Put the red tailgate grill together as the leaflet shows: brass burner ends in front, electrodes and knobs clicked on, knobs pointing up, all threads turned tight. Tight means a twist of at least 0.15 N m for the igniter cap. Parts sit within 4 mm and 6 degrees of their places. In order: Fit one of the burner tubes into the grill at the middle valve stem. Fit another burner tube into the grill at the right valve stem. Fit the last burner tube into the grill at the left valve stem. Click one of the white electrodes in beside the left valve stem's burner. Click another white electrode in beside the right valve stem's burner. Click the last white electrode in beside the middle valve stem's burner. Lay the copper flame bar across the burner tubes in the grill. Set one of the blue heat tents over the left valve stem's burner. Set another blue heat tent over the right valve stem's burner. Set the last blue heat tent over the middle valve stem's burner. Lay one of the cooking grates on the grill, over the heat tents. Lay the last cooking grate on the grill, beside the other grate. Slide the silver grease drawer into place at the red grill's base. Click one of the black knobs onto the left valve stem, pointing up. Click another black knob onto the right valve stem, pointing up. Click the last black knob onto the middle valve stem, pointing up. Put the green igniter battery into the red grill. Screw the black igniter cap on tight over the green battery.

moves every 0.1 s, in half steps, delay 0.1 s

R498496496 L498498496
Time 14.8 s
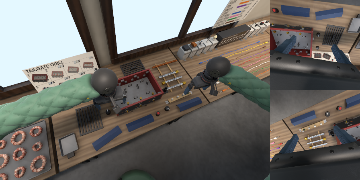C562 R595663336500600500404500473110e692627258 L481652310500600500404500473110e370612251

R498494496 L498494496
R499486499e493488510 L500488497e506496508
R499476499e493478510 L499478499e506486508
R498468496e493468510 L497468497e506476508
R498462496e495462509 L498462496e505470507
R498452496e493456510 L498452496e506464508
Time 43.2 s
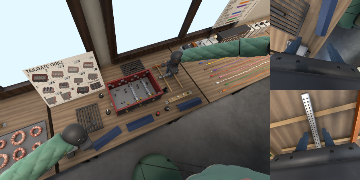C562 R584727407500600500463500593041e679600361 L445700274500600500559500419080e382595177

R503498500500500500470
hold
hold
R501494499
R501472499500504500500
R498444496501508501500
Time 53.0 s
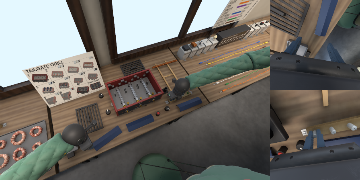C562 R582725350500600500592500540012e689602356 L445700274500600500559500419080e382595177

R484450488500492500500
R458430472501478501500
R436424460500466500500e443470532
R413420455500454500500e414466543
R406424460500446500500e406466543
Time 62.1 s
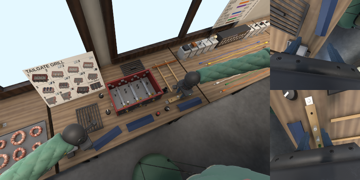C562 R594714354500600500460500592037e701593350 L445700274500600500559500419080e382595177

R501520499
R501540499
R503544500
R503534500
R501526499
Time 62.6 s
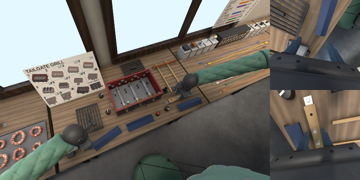C562 R594719354500600500460500592037e699596351 L445700274500600500559500419080e382595177

R501520496500500500464
R503510497
hold
hold
R501498499
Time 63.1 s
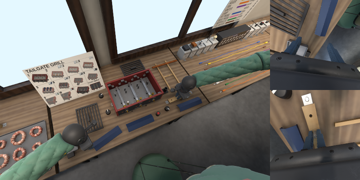C562 R594725354500600500460500592012e698598351 L445700274500600500559500419080e382595177

hold
R501494499
R497474497e495486506
R490450496e497476506
R470424491e491472510
R450408486e474470519
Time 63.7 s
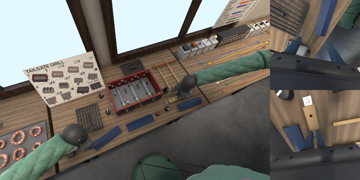C562 R593720354500600500460500592012e698596351 L445700274500600500559500419080e382595177

R433402484500500500500e457468529
R425406490e448468533
R416414496e435470538
R409420501e424472541
R403434505e408480543
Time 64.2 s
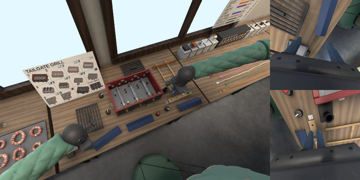C562 R575697352500600500460500592012e689587357 L445700274500600500559500419080e382595177

R399448513e398488542
R396478521e391496541
R403510525
R437542518
R478566507
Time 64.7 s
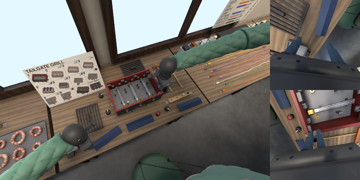C562 R548688356501600500460500592012e665584367 L445701274500600500559500419080e382595177

R501576501
R507574498e476544502
R504560498e476534502
R501544499e479526502
R501524499
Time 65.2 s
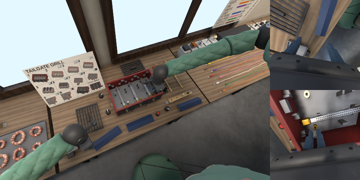C562 R545706357500600500460500592012e658594368 L446700274500600500559500419080e382595177

R503514500
R503504500
hold
hold
hold
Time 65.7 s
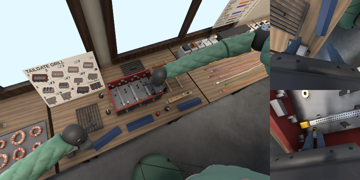C562 R545711358500600500460500592012e657597368 L445701274500600500559500419080e382595177

hold
hold
hold
R504498498
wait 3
R503502497
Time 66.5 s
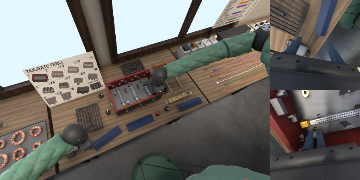C562 R545711357500600500460500592012e657597368 L445700274500600500559500419080e382595177

R501508499
R501510499
R501508499
R503504497
hold
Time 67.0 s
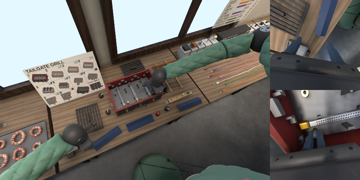C562 R545713357500600500460500592012e656598368 L445701274500600500559500419080e382595177

hold
hold
R503504500
R503510500
R503514500
R503514500
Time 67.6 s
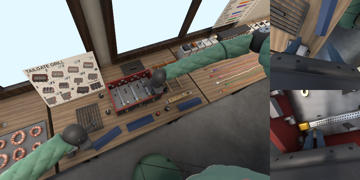C562 R545715357500600500460500592012e656599368 L445700274500600500559500419080e382595177

R504512498
hold
R504502498
R504492498
R503490497
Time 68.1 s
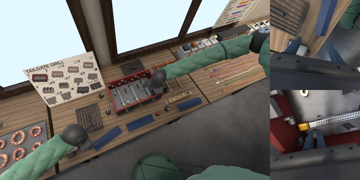C562 R545715357500600500460500592012e656599368 L445701274500600500559500419080e382595177

hold
hold
hold
hold
hold
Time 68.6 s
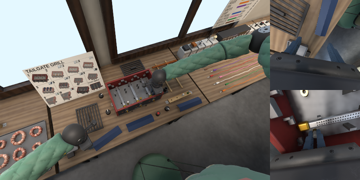C562 R545715357500600500460500592012e656599368 L445700274500600500559500419080e382595176

R504494498
R503496500500500500510
R503498500
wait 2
R503494500
R501472499
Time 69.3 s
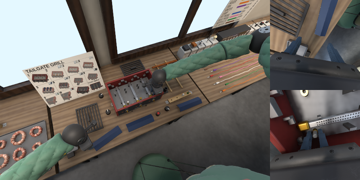C562 R545715357500600500460500592022e656599368 L445700274500600500559500419080e382595177

R501444499e502468504
R503420497e507454504
R508412497
R535424500
R568446503
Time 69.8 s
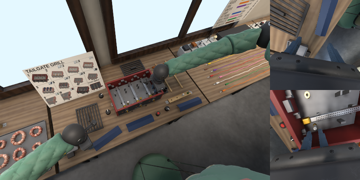C562 R545700357500600501460499592022e660591368 L445700274500600500559500419080e382595177

R604470506
R623490505500500500515e607488460
R632506505e608494453
R632514505e605498448
R626528502e597506445
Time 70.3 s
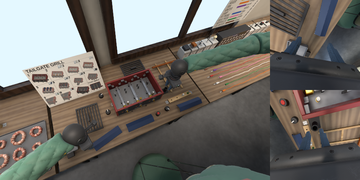C562 R571693359500600501460499592037e686585359 L446700274500600500559500419080e382595177

R622538501e590508444
R610554498e573514450
R596564499e552518461
R565558497e525520479
R535548497
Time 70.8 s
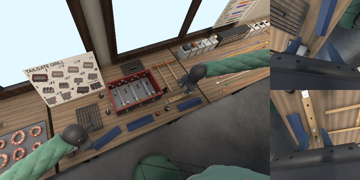C562 R601705360500600501460499592037e710588344 L445700274500600500559500419080e382595177

R514532499
R504518498
R500506497
hold
hold
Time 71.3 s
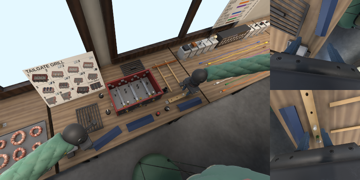C562 R606714360500600500460500592037e711591343 L445700274500600500559500419080e382595177

hold
R501518499
R500538500
R500544500
R500534500
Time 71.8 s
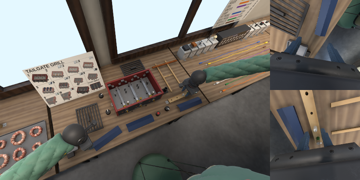C562 R606718359500600500460500592037e710593344 L446700274500600500559500419080e382595177

R501526496
R503518497500500500464
R501508499e484502512
hold
hold
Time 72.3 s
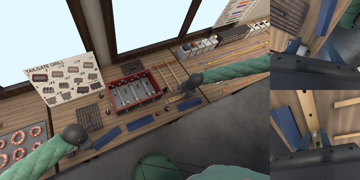C562 R606725360500600500460500592020e707596345 L446700274500600500559500419080e382595177

hold
hold
R500494497
R496474496
R486450492
R458426483
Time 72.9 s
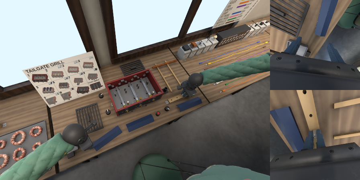C562 R605723359500600500460500592012e707595345 L446700274500600500559500419080e382595177

R435414476e467476527
R415412474e445472542
R406420476
R401428477
R399432480e414482552
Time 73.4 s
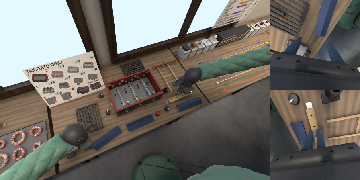C562 R588703354500600500460500592012e699589351 L445700274500600500559500419080e382595177

R396438483e403482552
R392444485e396486551
R388452486e387488548
R382460486e382492546
R382474489e377502539
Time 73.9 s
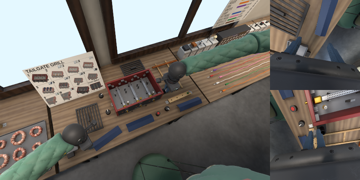C562 R559688350500600500460500592012e675584364 L445701274500600500559500419080e382595177

R381486491e374508533
R384506493e369518527
R389524493e373528519
R425546496e407538509
R463564499e443548502
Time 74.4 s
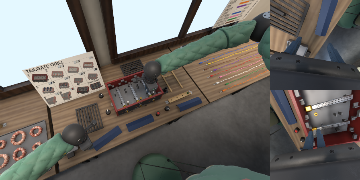C562 R527687348501600500460501592012e643586372 L445701274500600500559500419080e382595177

R492576500e469552498
R503574500e476550497
R506564500e481544497
R504546498e484536496
R501528499e486522498
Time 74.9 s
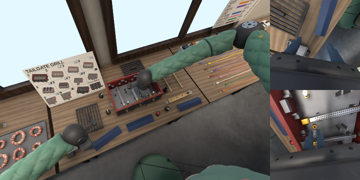C562 R522706348500600500460500592012e635597371 L446700274500600500559500419080e382595177

R501516499
R501506499
hold
hold
hold
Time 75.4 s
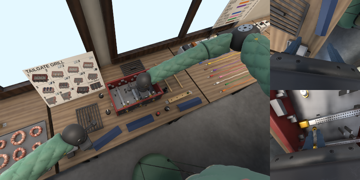C562 R522710348500600500460500592012e634600371 L445701274500600500559500419080e382595177

hold
R504502498
R506508497
R504510496
R503508497
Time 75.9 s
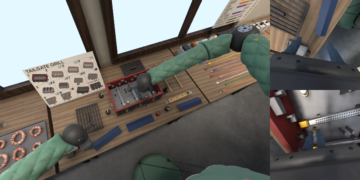C562 R523712348500600500460500592012e634601371 L445700274500600500559500419080e382595177

R503504500
R503500500
hold
hold
R503504497
R503508497
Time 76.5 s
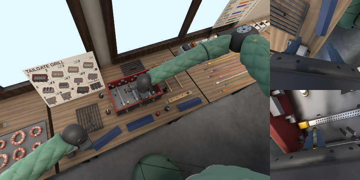C562 R522713348500600500460500592012e634602371 L445700274500600500559500419080e382595177

R504514498
R503516500
R504516498
hold
R504504498
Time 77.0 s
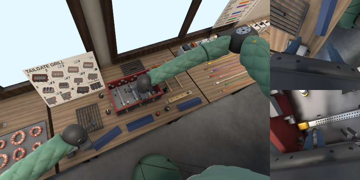C562 R522714347500600500460500592012e633603371 L445700274500600500559500419080e382595177

R504496498
R504494498
hold
hold
hold
